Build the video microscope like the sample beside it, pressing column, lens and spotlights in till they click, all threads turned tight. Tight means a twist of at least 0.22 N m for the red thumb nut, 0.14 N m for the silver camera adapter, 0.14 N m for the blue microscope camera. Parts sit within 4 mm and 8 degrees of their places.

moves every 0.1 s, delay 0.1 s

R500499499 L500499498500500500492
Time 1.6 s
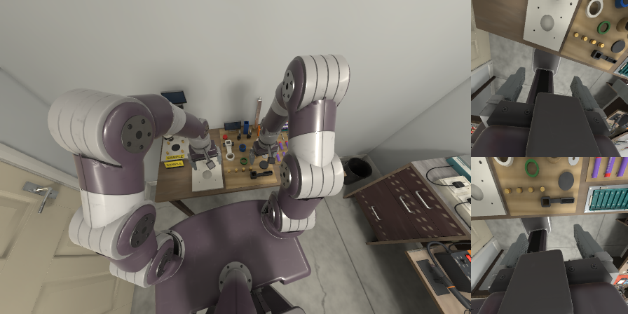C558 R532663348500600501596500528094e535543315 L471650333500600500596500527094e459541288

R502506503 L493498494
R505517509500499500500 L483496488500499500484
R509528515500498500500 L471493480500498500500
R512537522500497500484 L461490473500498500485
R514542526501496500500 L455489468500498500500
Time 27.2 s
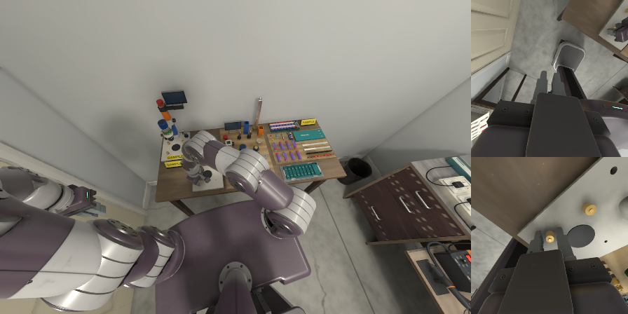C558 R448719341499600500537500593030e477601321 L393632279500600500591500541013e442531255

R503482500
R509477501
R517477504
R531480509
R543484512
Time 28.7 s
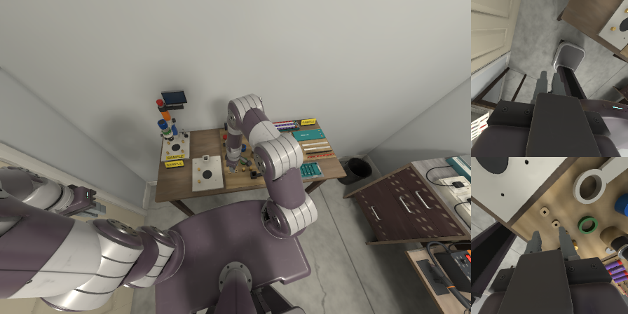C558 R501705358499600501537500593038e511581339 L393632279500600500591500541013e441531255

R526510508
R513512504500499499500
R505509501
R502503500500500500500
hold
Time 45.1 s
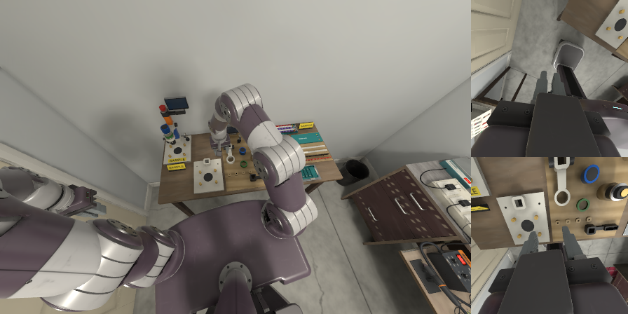C558 R482681370499600507598500522050e505568331 L393632279500600500591500541013e441531255

B502498499
B509493495
B520484490
B530475485
B539468481
B545463478
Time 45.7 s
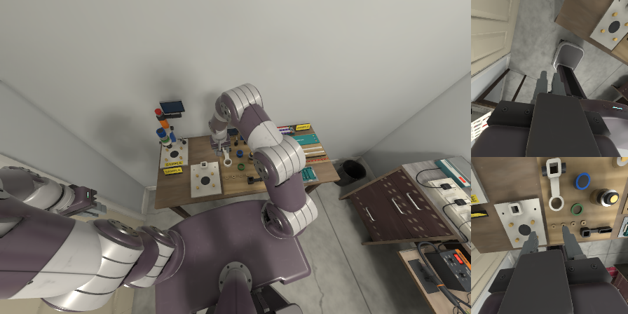C558 R483681372499600508598499522050e507568334 L394632280500600501591499541013e443531258

B548460476
B548460476
B545463477
B539467480
B531474484
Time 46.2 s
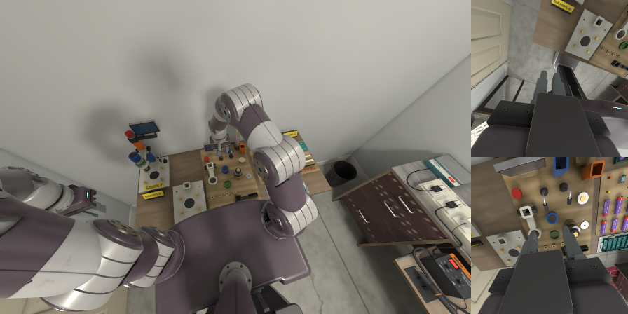C558 R481682370499600507598500522050e505568330 L393632279500600500591500541013e441531253

B522482488
B512491494
hold
hold
hold
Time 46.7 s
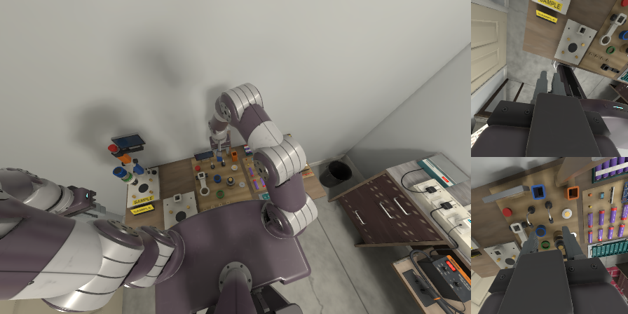C559 R481682369498600507598500522050e504568329 L393632278500600500591500541013e441531253

hold
L502499503
hold
hold
hold
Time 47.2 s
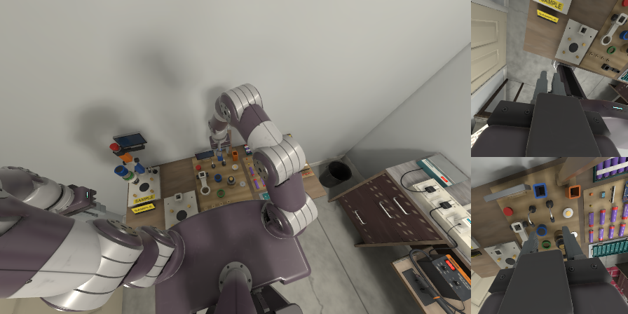C558 R482681370499600507598500522050e505568331 L393632279500600500591500541013e441531254

hold
hold
R504492507
R507483516501499500500
R510473523501498501500
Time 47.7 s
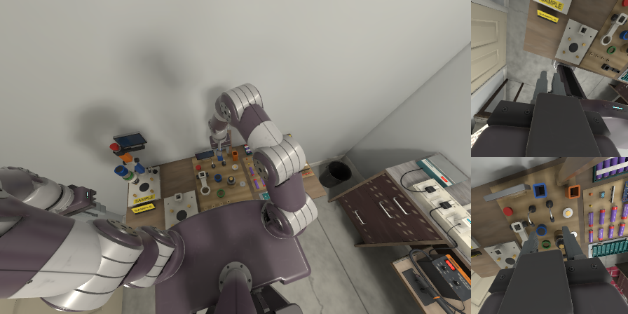C558 R482680372499600507598500522050e506568332 L393632279500600500591500541013e441531255

R512466526502498501500
R513463528502498500500
R513464529502498500500
R512467530501498500500
R511473528501498500500
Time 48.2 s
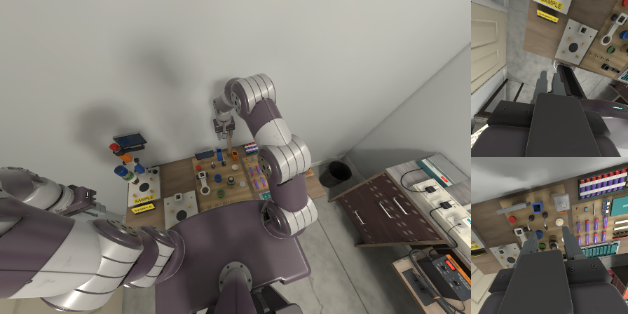C558 R487664385497599510597500525050e513562332 L393632279500600500591500541013e441531255

R509485523501498500500
R507497517
R503507510501499500500
R501513505
R501511501
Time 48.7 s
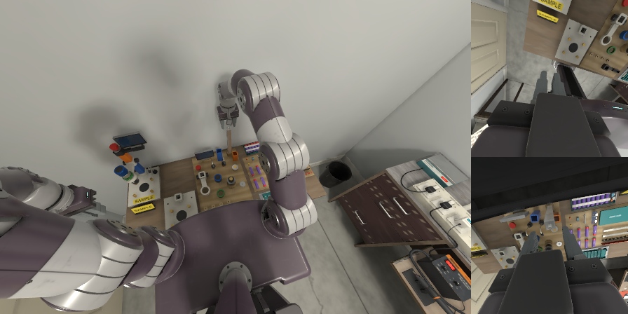C558 R491658396497599511596500528050e515564336 L393632279500600500591500541013e441531254

hold
hold
hold
R501508500501500501500
R501518502
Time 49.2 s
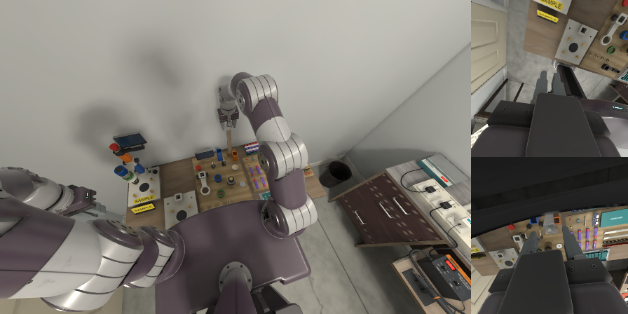C558 R491661397497599511596500528050e515565337 L393632279500600500591500541013e441531255

R501525503
R500525503
R500522502
R500517501
R500509499
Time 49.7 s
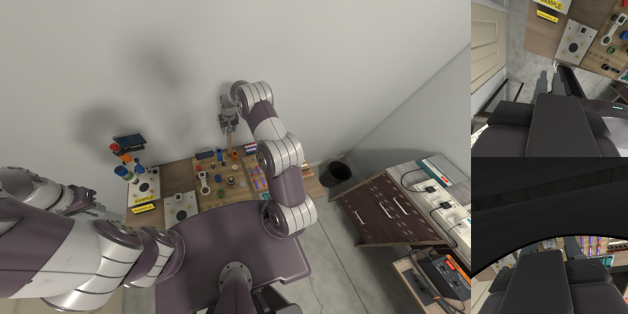C558 R491673399496599512596500528050e514573341 L393632279500600500591500541013e441531254

hold
R501499499
R501499499500500500460
R501499500500500500460
R501499500501500500460
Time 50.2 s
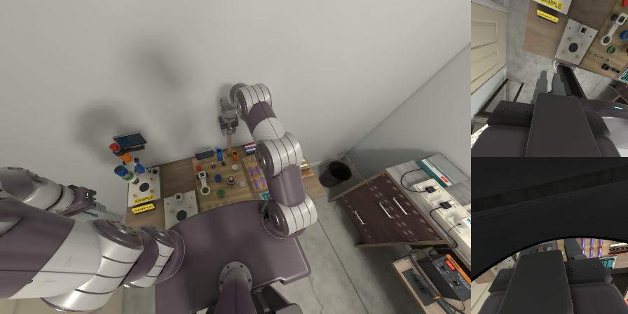C558 R491675399496599512596500528049e514575342 L393632279500600500591500541013e441531255

R501499499501500500490
R501499499500500500490
R501499500500500500490
R501499499
hold
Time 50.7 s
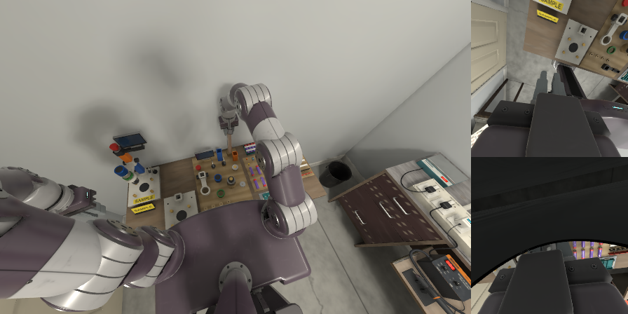C558 R491675399496599512596500528028e514575342 L393632279500600500591500541013e441531255

hold
hold
hold
R501486499
R501472499
R500457498500495500500
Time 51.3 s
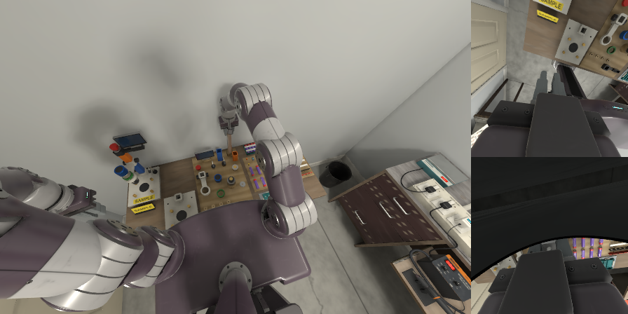C558 R491674399496599512596500528028e514573341 L393632279500600500591500541013e441531254

R499449494501490500500
R495447486501486500500
R491453477500483500500
R487461468500481500500
R482469462500481500500
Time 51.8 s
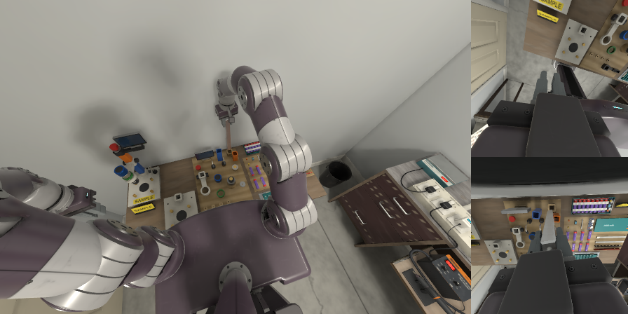C558 R489650394494599511589500546028e516559331 L393632279500600500591500541013e441531254

R478477457500481500500
R475484455499481500500
R473490455499481500500
R471495456499481501500
R469499457499481501500
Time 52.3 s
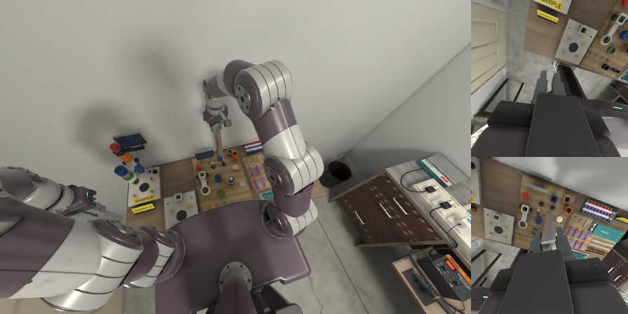C558 R477640373491599509568499573028e514547317 L393632279500600500591500541013e441531255

R467502458500481500500
R466504459500481500500
R466506459500481500500
R465508461499481500500
R464509463499481500500
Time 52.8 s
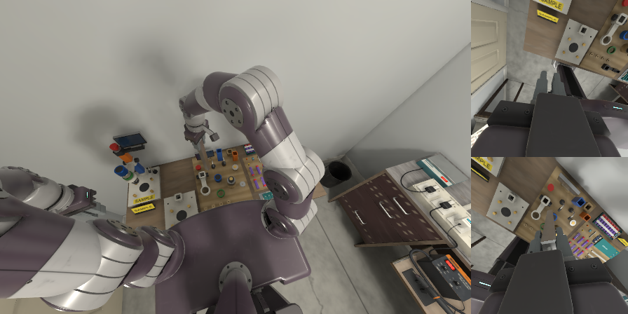C558 R460642351489599506540499592028e508546308 L393632279500600500591500541013e441531255

R462511465500480501500
R461512466500480501500
R460513468499481501500
R460515470499481501500
R460516472500481501500
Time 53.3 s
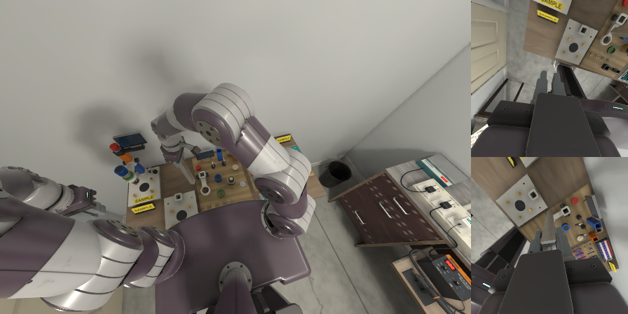C558 R439648333488599501506500600028e496551304 L393632279500600500591500541013e441531255

R460517474500481501500
R464517478500483501500
R470516483500487501500
R482516490500492501500
R493515496500496501500
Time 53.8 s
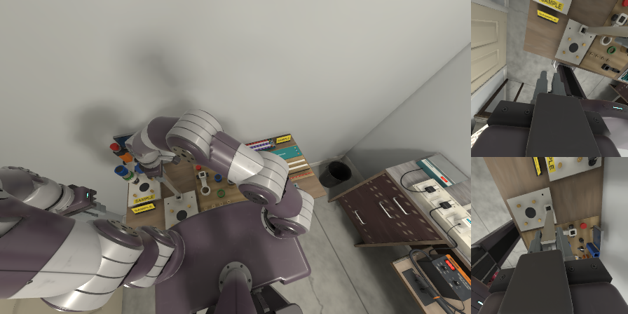C558 R420658321489599497476500597028e482563301 L393632279500600500591500541013e442531255

R499509499
hold
hold
hold
R502498498
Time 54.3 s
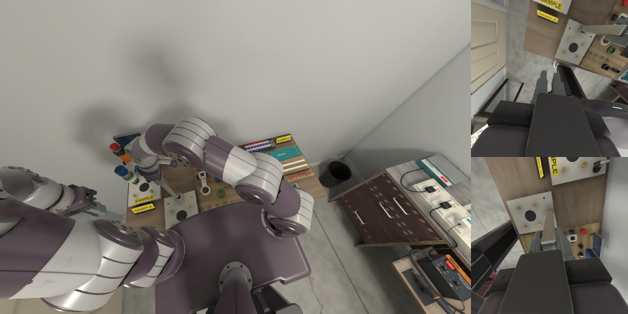C558 R418662320488599497472500596028e479567301 L393632279500600500591500541013e442531255

R503499497
R505500497501499500500
R506500497
R505501497500500500500
R502503498
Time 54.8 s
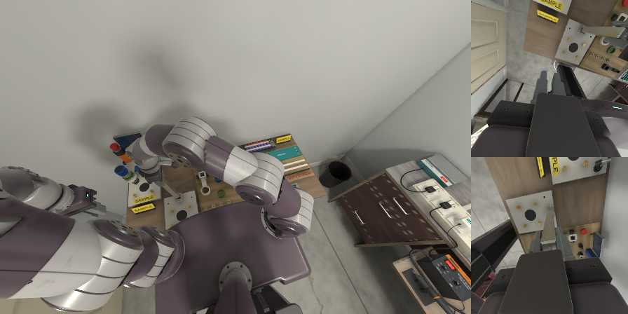C558 R419663319488599498471499596028e480566301 L393632279500600500591500541013e442531255

R501504500
R501504500
R502503500
R502504499
R502504499
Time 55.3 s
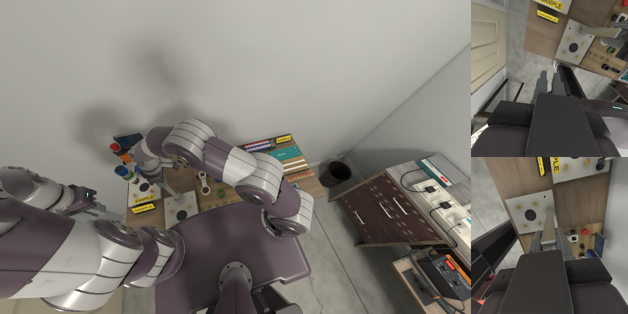C558 R419666319488599497472499596028e479568301 L393632279500600500591500541013e442531255

R501504499
R501504499
R502504500
R502504500
R502504499
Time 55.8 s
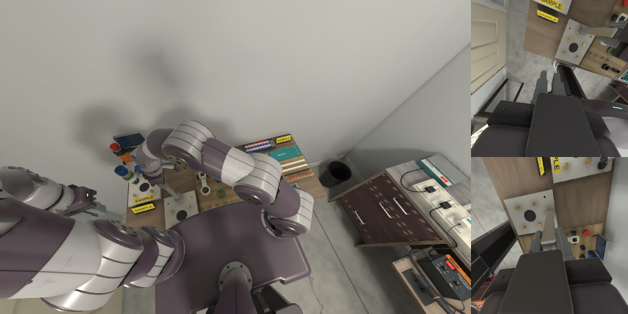C558 R419669319488599497472499596028e478569301 L393632279500600500591500541013e442531255

R501504499
R501504499
R502503499
R502503499
hold
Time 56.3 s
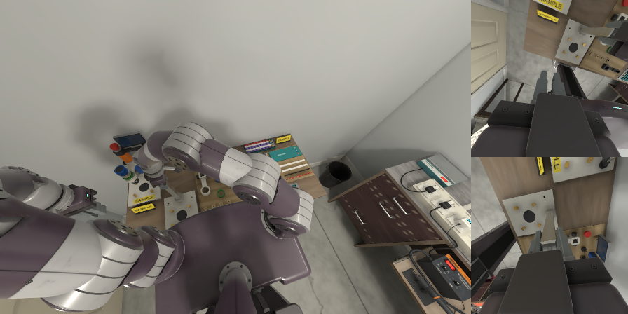C558 R419672319488599497472499596028e477571302 L393632279500600500591500541013e442531255

hold
hold
R501503500
R501506500
R502508499
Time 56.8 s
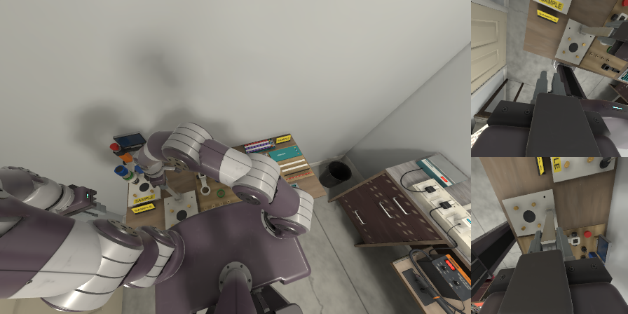C558 R419672319488599497472499596028e477572302 L393632279500600500591500541013e441531255

R502510499
R502512499
R502513500
hold
hold
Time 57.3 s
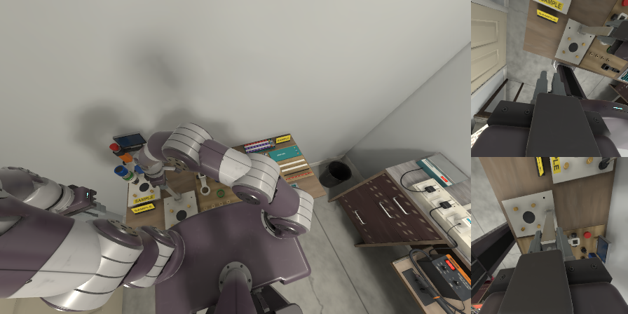C558 R418673320487599497472499596028e476572302 L393632279500600500591500541013e440531255

R502509498
R502505498
R502501498
R502497498
hold
R502496498
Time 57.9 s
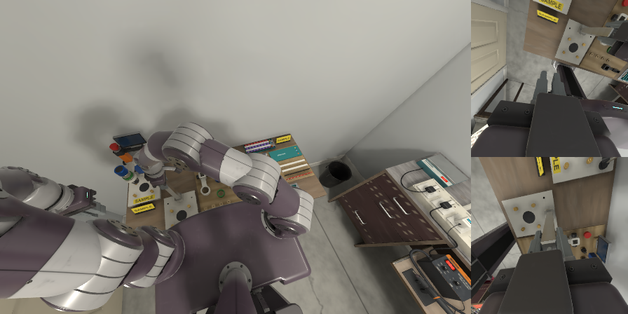C558 R419673319487599497472499596028e477571301 L393632279500600500591500541013e442531255

hold
hold
R502498499500500500500
hold
hold
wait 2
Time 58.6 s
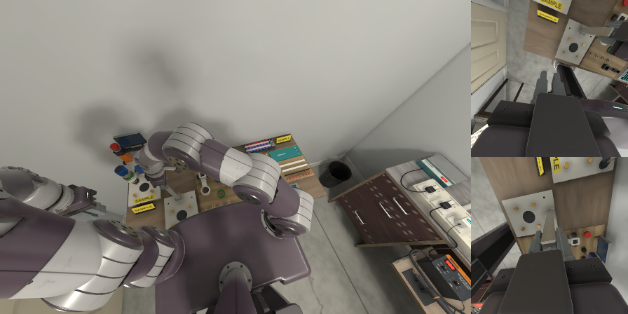C558 R419673319488599497472499596028e477571302 L393632279500600500591500541013e442531255

hold
hold
hold
R502498499500500500516
R502499499
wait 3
R502490500
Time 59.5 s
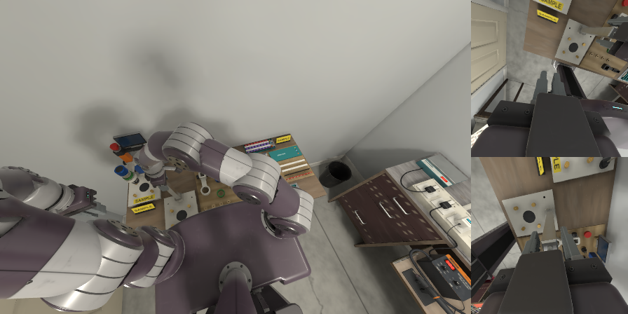C558 R419673319488599497472499596044e477571302 L393632279500600500591500541013e442531255

R504476500
R506468500
R507470501
R513480508500500501500
R521491519499501504500
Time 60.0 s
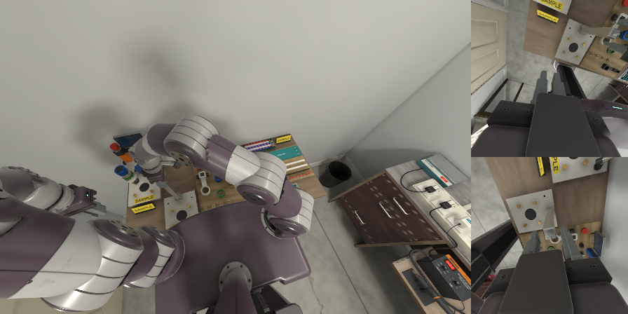C558 R421662320487599497472499596044e481564301 L393632279500600500591500541013e442531255

R529502529498502506500
R535510535497502507500
R538515538497502508500
R537518539498502508500
R536519538499502508500
